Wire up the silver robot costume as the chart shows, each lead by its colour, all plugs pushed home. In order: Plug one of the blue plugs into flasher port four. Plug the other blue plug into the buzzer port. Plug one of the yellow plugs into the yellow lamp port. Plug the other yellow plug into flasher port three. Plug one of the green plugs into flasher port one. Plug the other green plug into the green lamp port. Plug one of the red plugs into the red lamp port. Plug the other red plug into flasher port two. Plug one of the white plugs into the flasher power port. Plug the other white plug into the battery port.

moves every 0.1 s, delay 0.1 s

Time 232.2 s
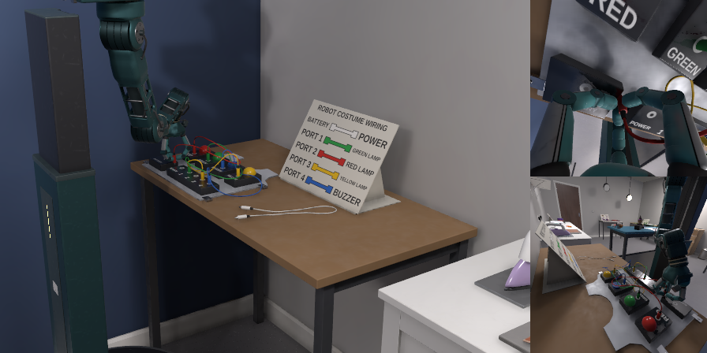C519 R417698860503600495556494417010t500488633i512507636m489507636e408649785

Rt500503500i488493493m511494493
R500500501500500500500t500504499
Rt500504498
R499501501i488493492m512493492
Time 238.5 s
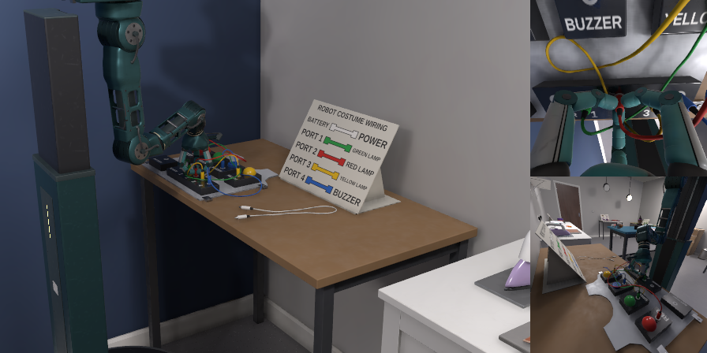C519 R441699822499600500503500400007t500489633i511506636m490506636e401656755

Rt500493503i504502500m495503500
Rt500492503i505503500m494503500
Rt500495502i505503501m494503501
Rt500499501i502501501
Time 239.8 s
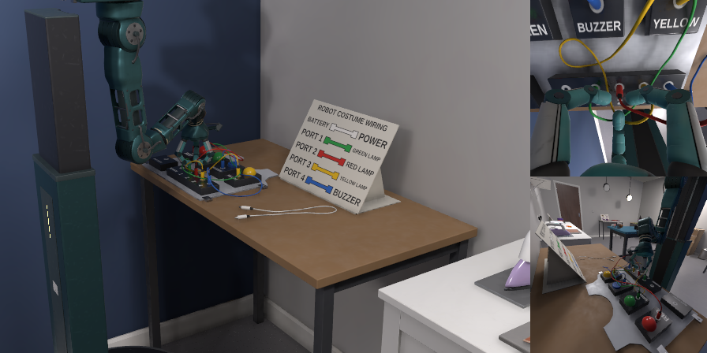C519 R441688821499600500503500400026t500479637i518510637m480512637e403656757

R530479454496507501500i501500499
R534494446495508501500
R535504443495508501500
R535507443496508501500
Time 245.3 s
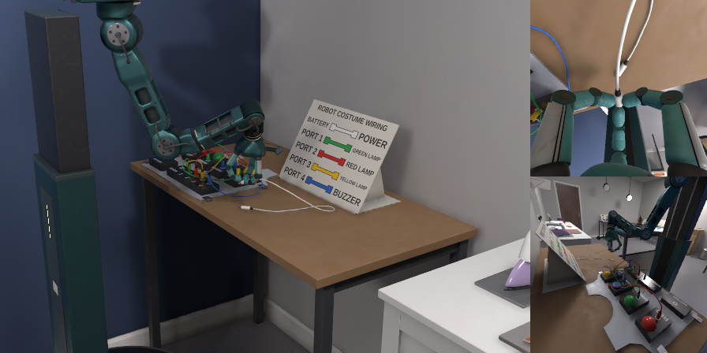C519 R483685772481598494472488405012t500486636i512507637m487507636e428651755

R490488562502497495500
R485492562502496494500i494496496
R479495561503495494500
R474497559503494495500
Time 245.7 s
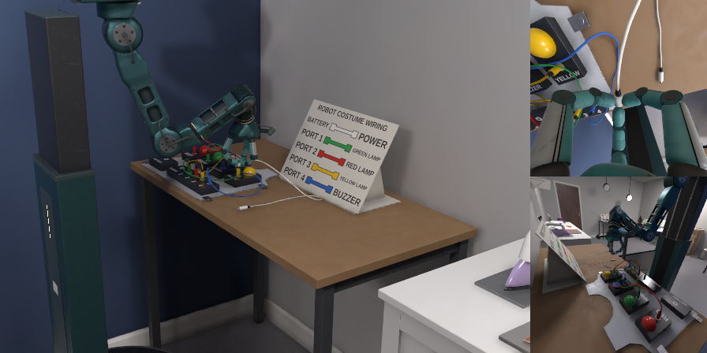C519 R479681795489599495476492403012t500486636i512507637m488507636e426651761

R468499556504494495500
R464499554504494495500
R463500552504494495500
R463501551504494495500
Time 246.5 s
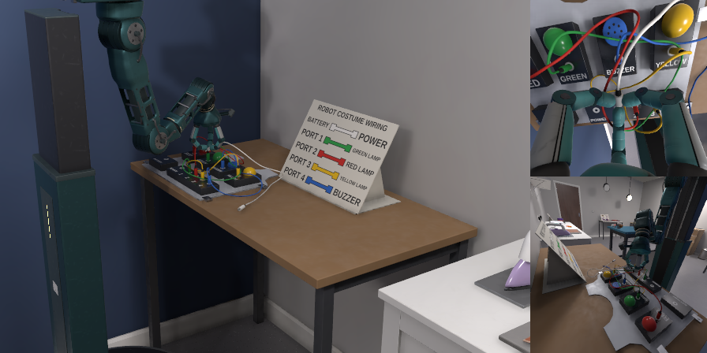C519 R448684843506600504496504400011t500486636i512507637m488507635e411653771

R472526520503492495500
R481525508502494496500
R489519500502496497500
R493513498502497498500t500503498i495497497m503498498
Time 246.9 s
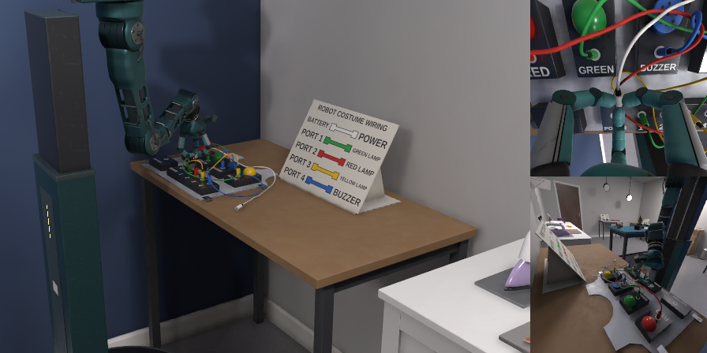C519 R439693848511599507505507400011t500486636i512507637m488507635e407654769

R497507499
R499503500
Rm503498499
hold
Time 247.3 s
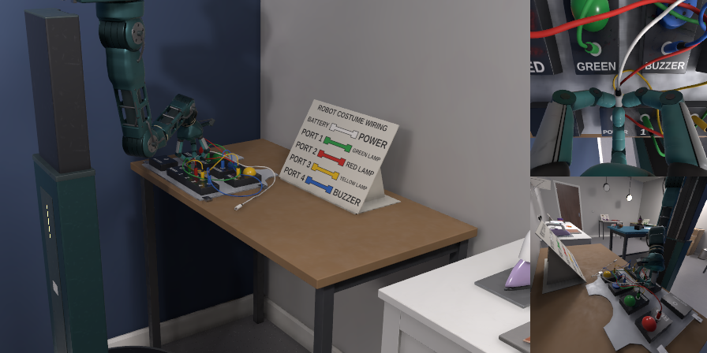C519 R438696848512599509507508401011t500486636i512507637m488507635e406654766

R500500500
hold
hold
R499505499500500499500t500504498i494497496m504498497
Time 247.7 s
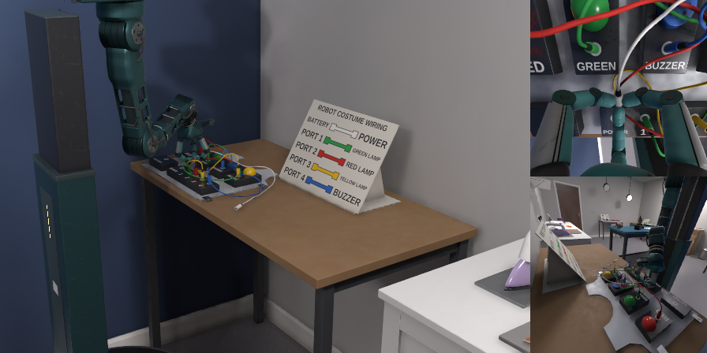C519 R438696848512599509507508401011t500486636i512507637m488507636e406654766

R498510499t500505497i492495495m506496496
R497512498i492495494
R495510497499499500500t500506496
R493505495m507496495
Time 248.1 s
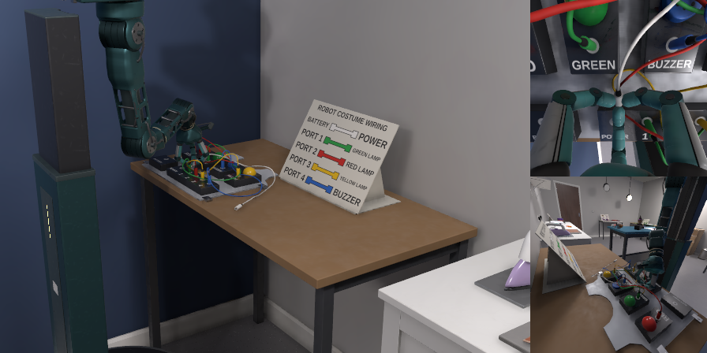C519 R437699847513599509507508401011t500486636i512507637m488507636e405655765

R492501495
R492499494498500503500i491495494
R492497494497500505500
R491496494495500507500t500507496i490494493m505497496
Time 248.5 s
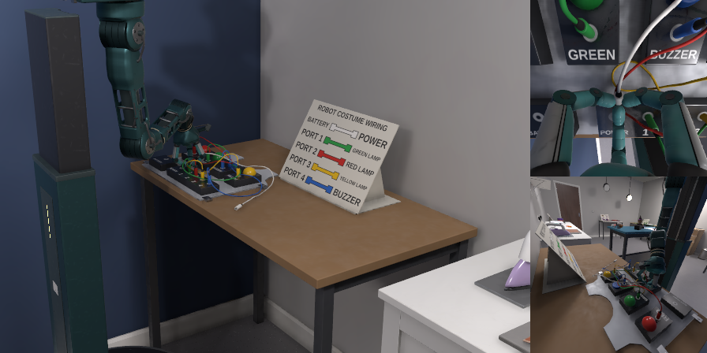C519 R435699845511599507507506400008t500486636i512507637m492505633e404655764

R491496494494500508500t500508495i488493492m504498498
R494494496495500507500t500509495i488493491
R497491498497500505500t500509494
R496486498498498503500
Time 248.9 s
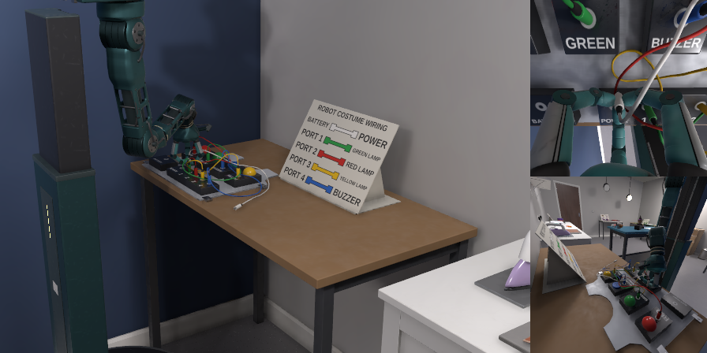C519 R432697844502600500507500400006t500486637i512507638m495503632e406654766

R496483499500494501500t500508495i489494492m501499499
R494488498500487500500t500506496i491495493m500500501
R492494498500481500500
R492499498500481500500
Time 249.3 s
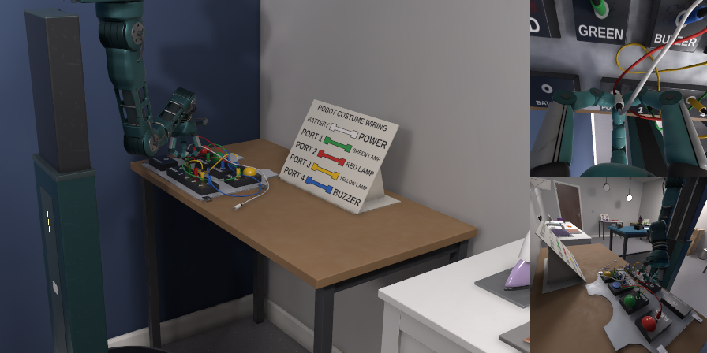C519 R429692843501600500520500402006t500486637i512507638m494503632e407654768

R494501498500485500500m501500499
R495503498500490500500
R496503499500494500500
R498503499499497500500
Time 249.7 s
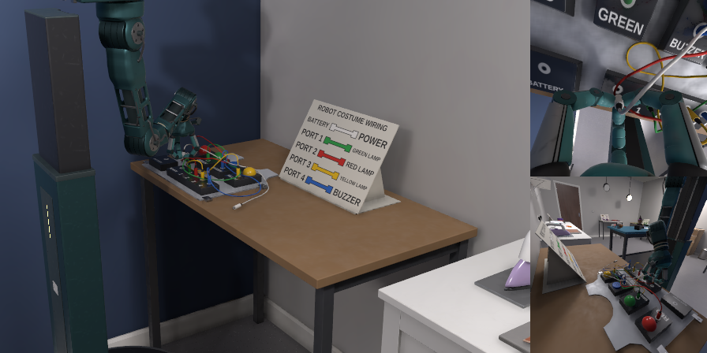C519 R427693842501600500540500408006t500486637i512507637m494503632e407654768

R499502500
hold
hold
hold
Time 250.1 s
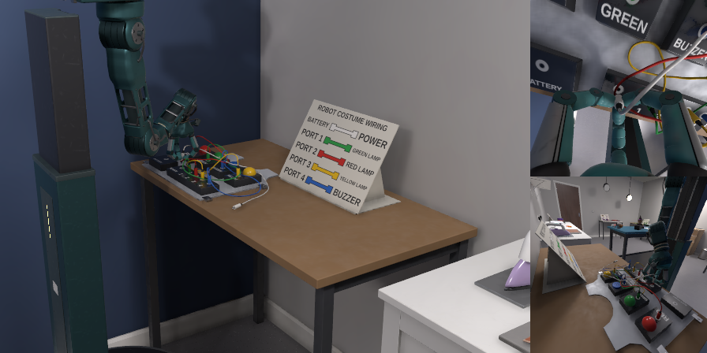C519 R427693842501600500541499409006t500486637i512507637m494503632e407654769

hold
hold
R500496500
R500492501
R501487502
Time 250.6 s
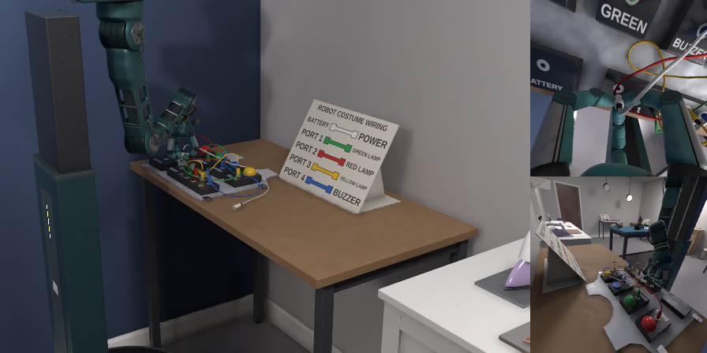C519 R427692842501600500540499409006t500486637i512507637m494503632e407654769

R501483502
R501482502
R500485502
R500488501500499500500
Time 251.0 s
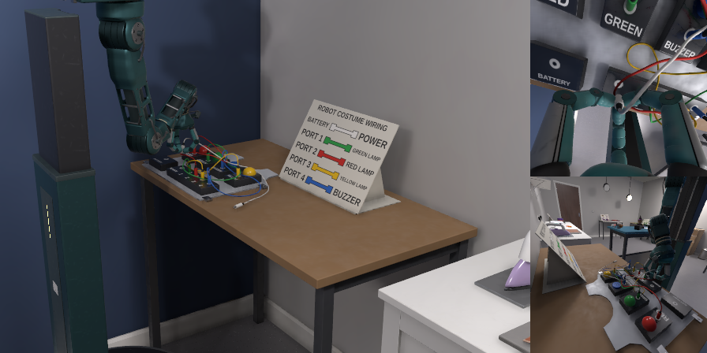C519 R427686843501600500540499409006t500486637i512507637m494503632e408653771

R500491501i491496494m502499498
R500494501
R500496500
R500498500
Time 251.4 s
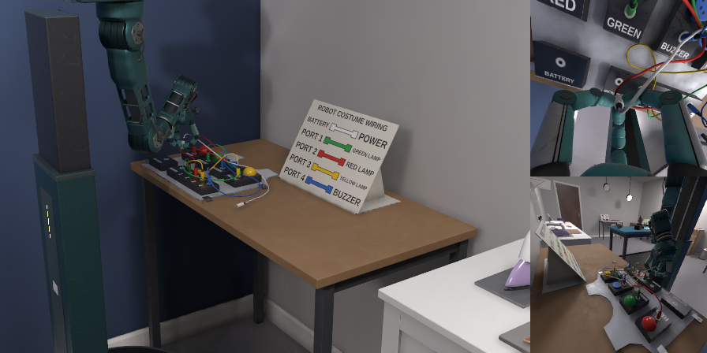C519 R427682843501600500541499409006t500486637i512507637m494503632e409653773

hold
hold
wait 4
R500496500
R500491499
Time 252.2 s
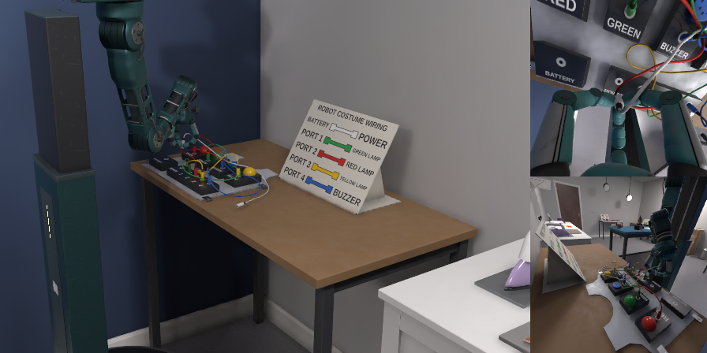C519 R427682843501600500541499409006t500486637i512507637m494503632e409653773

R501485498i491496494
R501481498i491496494
R501481498i491496494
R501483498i491496494
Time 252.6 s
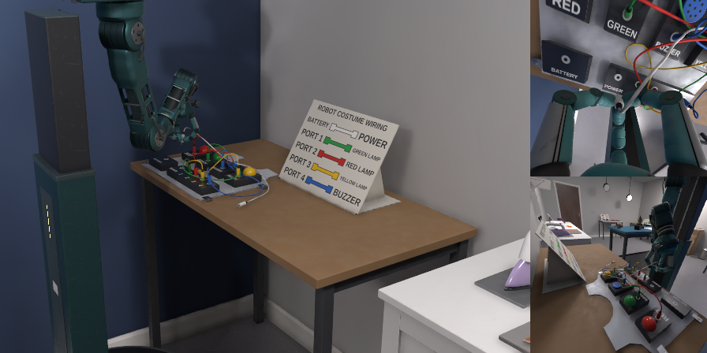C519 R427675843501600500541500409006t500486637i512507637m494503632e410652775

R501487498i491496494
R501490499i491496494
R500494499i491496494
R500496500i491496494
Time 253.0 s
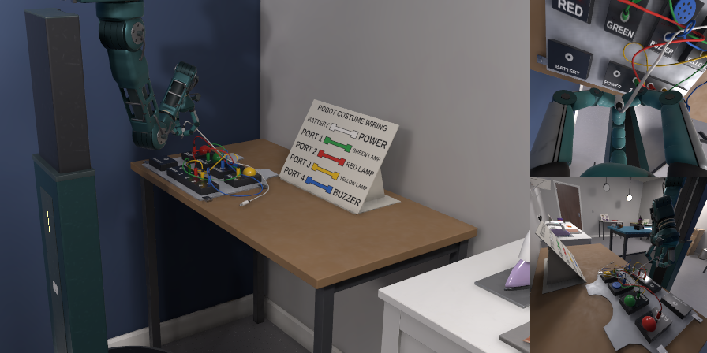C519 R428670842501600500541500409006t500486637i512507637m494503632e411651777

Ri491496494
R500499500i491496494
R500499500i491497494
Ri491497494
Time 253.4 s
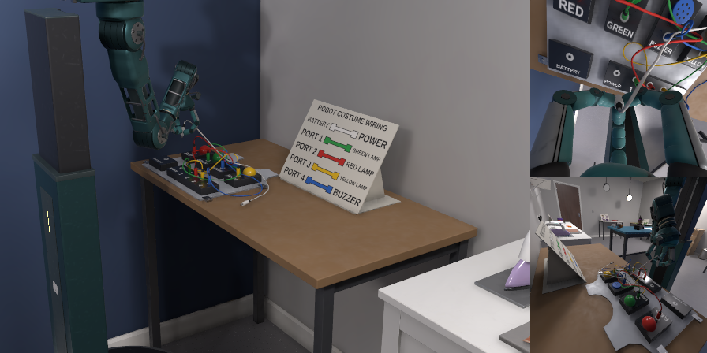C519 R428670842501600500541499409006t500486637i512507637m494503632e412651778

Ri491497494
Ri491497494
Ri491497494
Ri491497494
R499501500i491497494
R498504502i491497494
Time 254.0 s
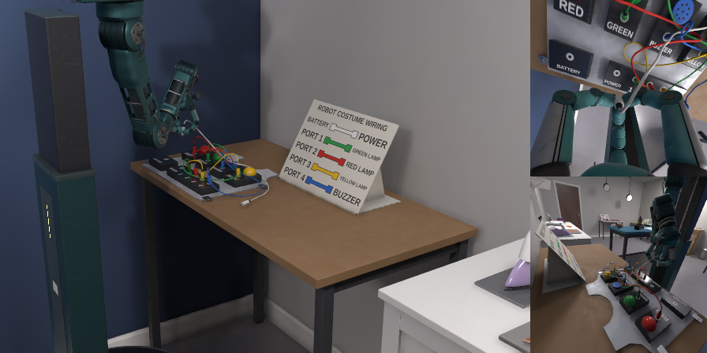C519 R428669842501600500541499409006t500486637i512507637m494503632e412651778

R497509504i491497494
R495515506i491497495
R494520507i491497495
R494523506i491497495
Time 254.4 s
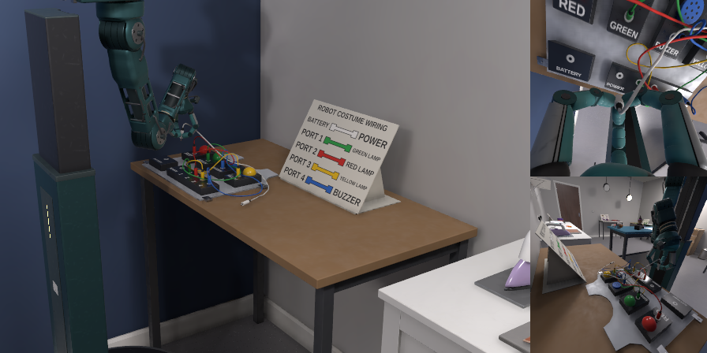C519 R426674844501600499541499409006t500486637i512507637m494503632e411651777

R495524505i491497495
R497525503i491497495
R498524500i491497495
R500523497i491497495
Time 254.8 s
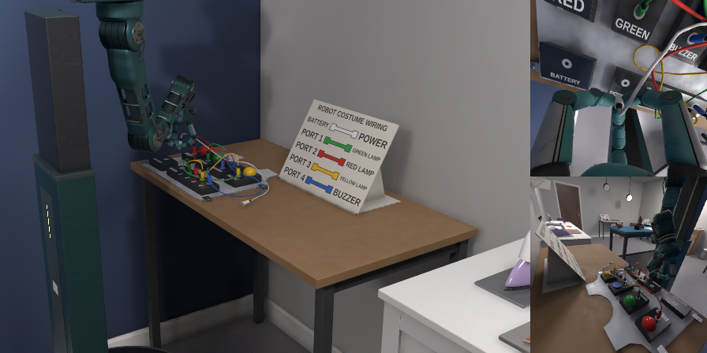C519 R424685846501600499541499409006t500486637i512507638m494503632e409653774

R503520495i491497495
R504515493i491497495
R505509493i491497495
R504505494i491497495m502499498
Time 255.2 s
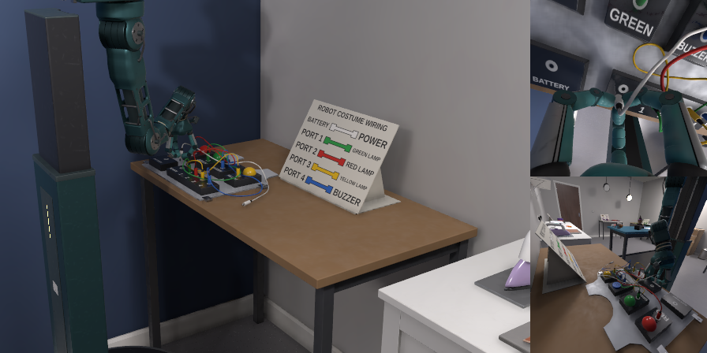C519 R425692843501600500541499409006t500486637i512507638m494503632e407654770

R503503496t500507496i490494493m501500500
hold
hold
R500500499
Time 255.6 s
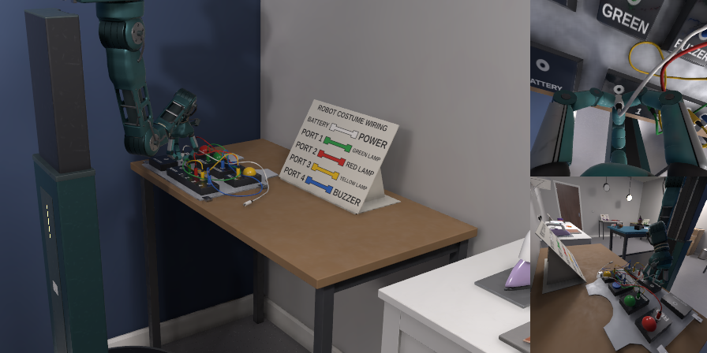C519 R426693842501600500541499409006t500487637i512507638m494503632e407654769

hold
hold
hold
hold
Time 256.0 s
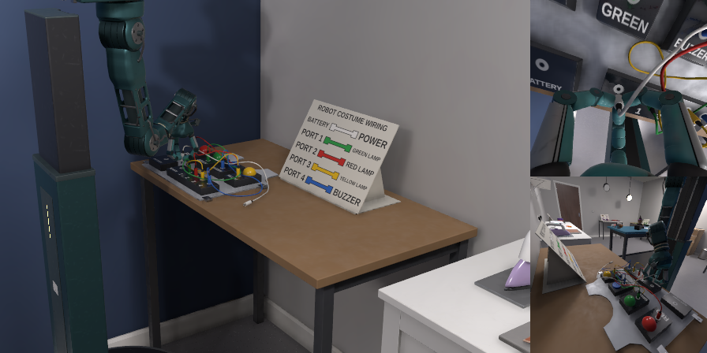C519 R426693842501600500541499409006t500487637i512507638m494503632e407654768

R500502500503500498500
R500505499506500496500
R499507498508500494500
R499508498509500494500
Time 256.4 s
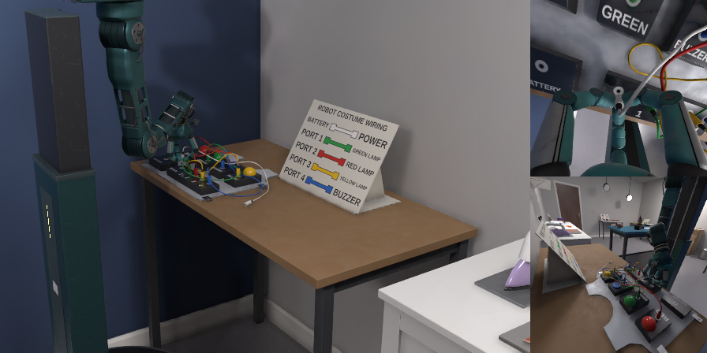C519 R427695842504600505541503409006t500487637i512507638m494503632e406655766

R500507499506500496500
R500506500503500498500
R500505501
R500505501
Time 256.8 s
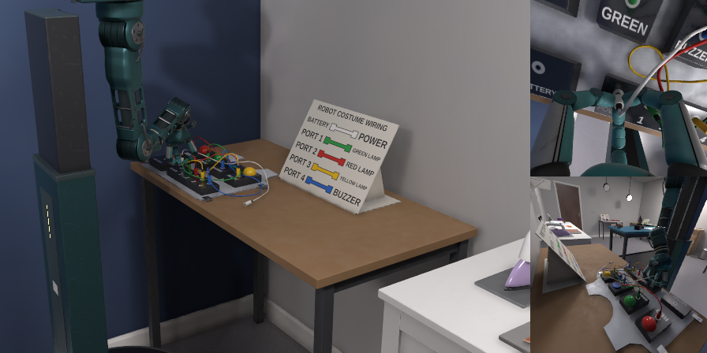C519 R426698842509599512542507409006t500487637i512507638m494503632e403655760

R500505500
R500505499t500508495i489494492m502499499
R500505499i488493491m503498498
Rt500509494i487492490m504498497
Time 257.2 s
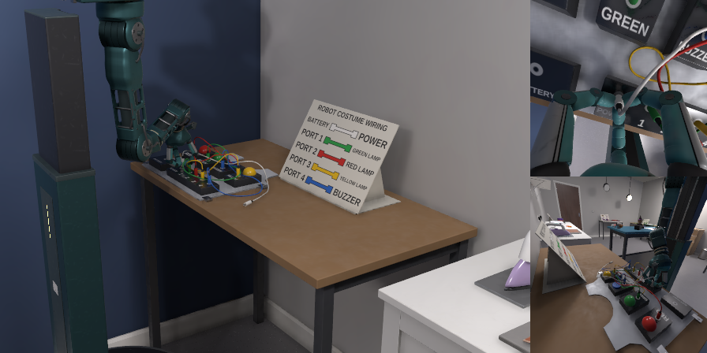C519 R427698842510599513542508409006t500487637i512507637m494503632e402655759

hold
hold
R498504498502500498500t500511493i485491489m506497496
R498504497505500497500t500514491i482489485m509495493
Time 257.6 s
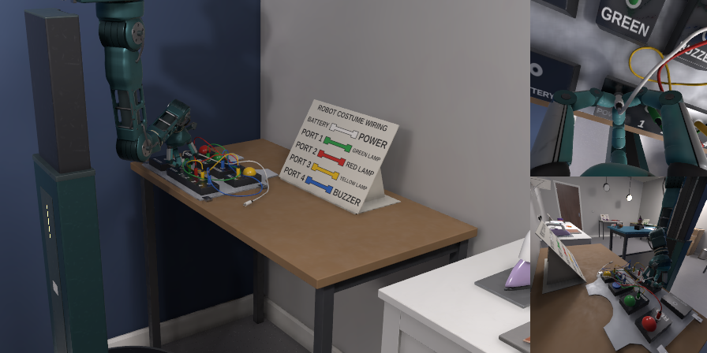C519 R427699842510599513542508409006t500487637i512507637m494503632e402655759

R498505496504500497500t500514490i481489484m510494493
R498507496503500498500
R498509497
R498510497
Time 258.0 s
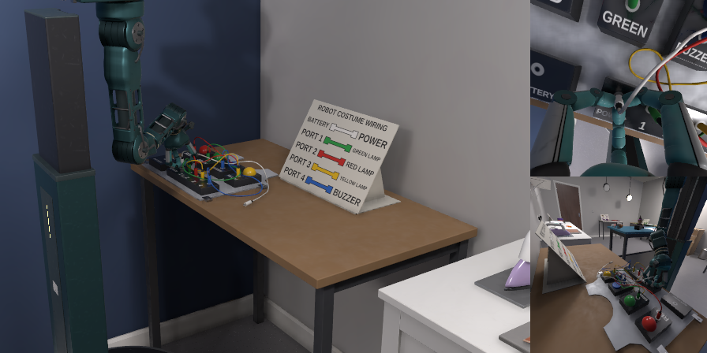C519 R427699842515597521542513410006t500487637i512507637m494503632e400656755

R498512497
R498513497
hold
hold
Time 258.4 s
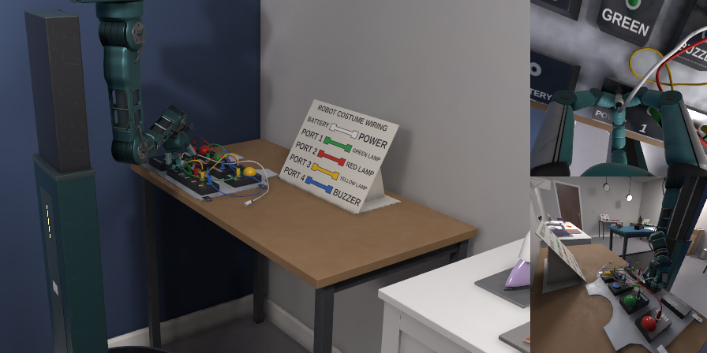C519 R427700842515597521542513410006t500487637i512507637m495503631e400656754

R499505499
R500501500t500510493i485491489m505497497
R500500500t500502497i495497495m497502502
Rt500496500i503501499m491505505
Rt500495500i504502499m489506505
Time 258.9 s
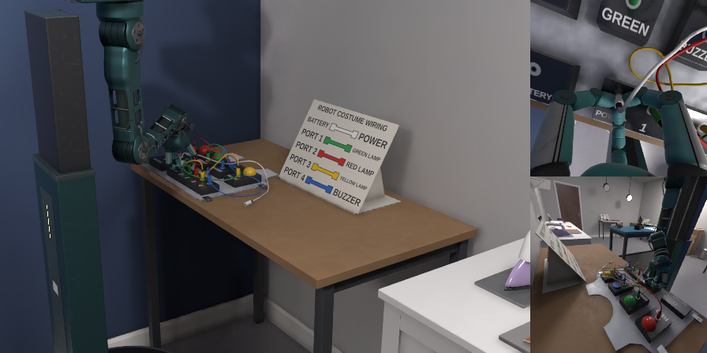C519 R427700842514597520542512410006t500487637i512507637m494503632e400656754

hold
Ri503502500m492505504
Ri501501500
Rm494504503
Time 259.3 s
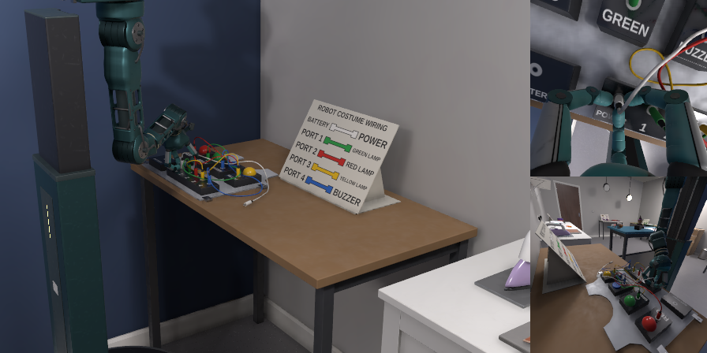C519 R427700842514597520542512410019t500482637i516509637m486508635e401656755

Ri499500500
Rm494503503
Rt500501500
R499501499t500498500i502501500m492504503
R499496499
R500489499m493504503
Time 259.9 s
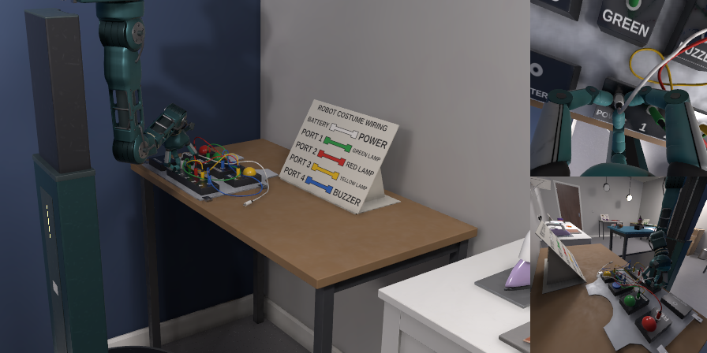C519 R426699842514597519542512410025t500480637i517510636m480511638e401656755

R500476500m498501501
R502464499500501500500m503498499
R512459492497502502500m504497498
R525460483494504503500
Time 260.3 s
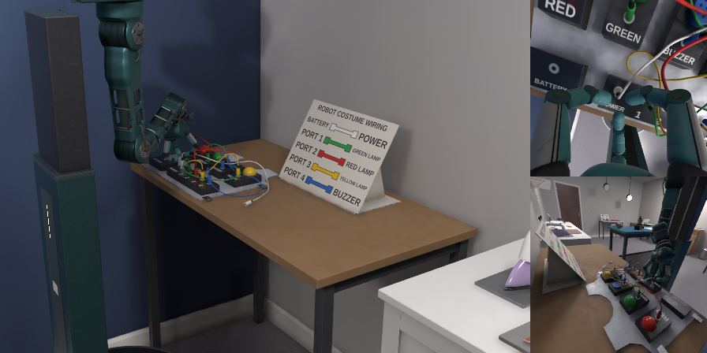C519 R427688841514597519542512410026t500479637i517510636m479512638e401656756

R538470473491506504500m502499499
R546483465489507504500
R549495461489507504500
R549502460490508504500
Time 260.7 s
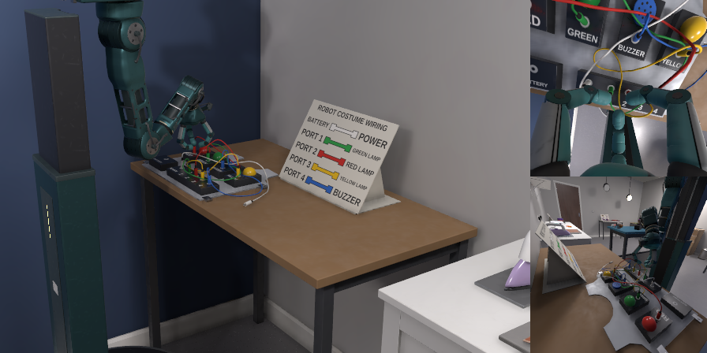C519 R446678827509600504532501405025t500480637i517510636m482511637e410654764

R549506459491508504500
R549509459492507505500
R548510458493506505500
R548511458494506505500
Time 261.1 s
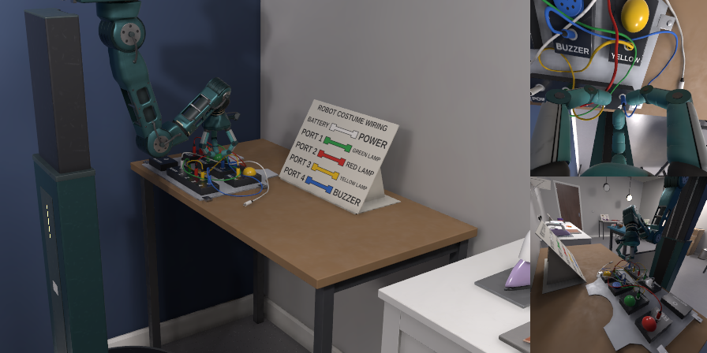C519 R463680812502600494523494403025t500479637i518510636m482510637e417653765

R547512457495506505500
R545512456495505506500
R541512457496505506500
R536513461496504505500
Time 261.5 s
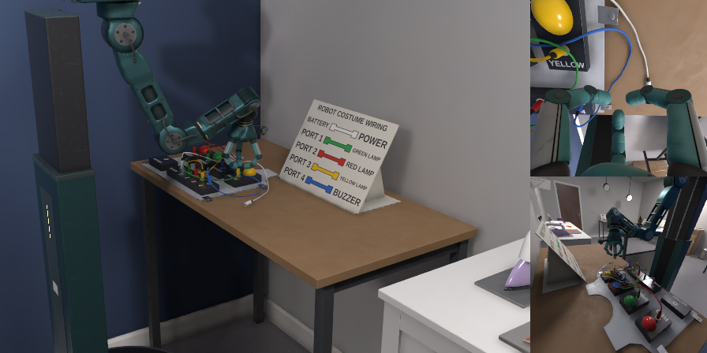C519 R482685793493599488516489402025t500479637i518510636m482510637e429650764

R528512469497503503500
R520511477498502502500
R512508485499502501500
R507506491
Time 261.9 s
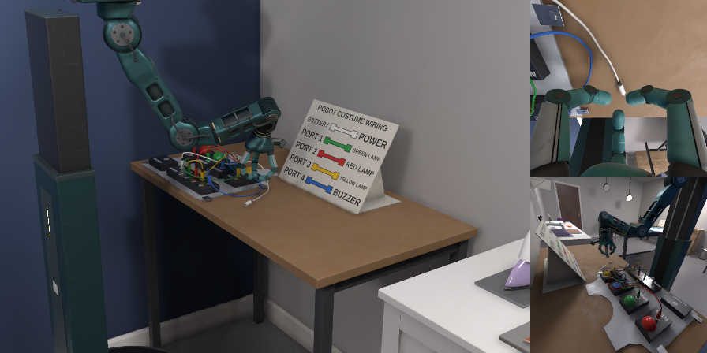C519 R493690781486598485513487402025t500479637i518510636m482510637e439646761

R504503496
R502502498
hold
hold
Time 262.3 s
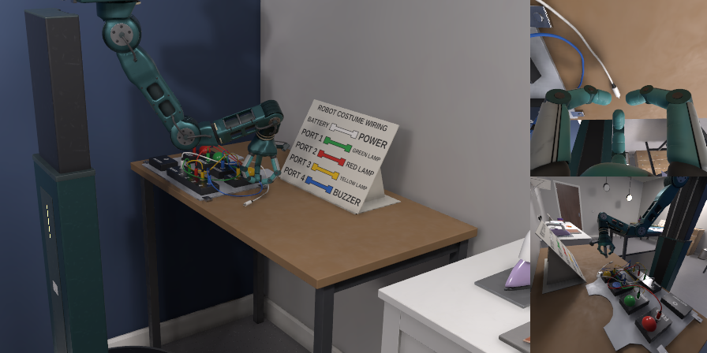C519 R495692779486598485512486402025t500479637i518510636m482510637e441645760

hold
R494505497499500502500
R489513493498501505500
R483526489498501507500
R481535488498500508500
